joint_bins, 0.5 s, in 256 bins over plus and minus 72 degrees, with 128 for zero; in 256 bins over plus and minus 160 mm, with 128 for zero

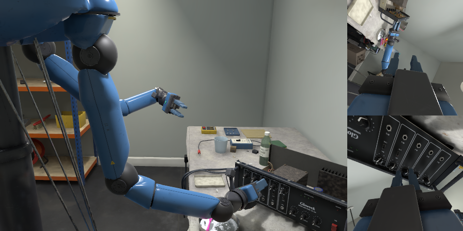R joints 42 2 75 105 -43 33, 563 -447 864, 100 0 0, 0 80 -60, 21. L joints 0 36 62 82 -101 24, 606 3 1038, -17 -97 -17, 27 -21 94, 34. Torso joints 673. Base. Camera -277 -909 1393, 65 71 -28, 74 -67 0

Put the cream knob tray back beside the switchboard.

129 109 164 80 130 170 44 128 128 127 128 128 128 93 128 128 128 128
